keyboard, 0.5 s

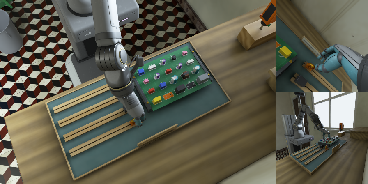R -4 695 213, 0 100 1, 46 1 -89, 18, tips 12 23 105, 20 54 106, 5 54 105. Base. Camera 796, 0 92 38, 100 -1 0

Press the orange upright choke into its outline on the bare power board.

> f3 x1
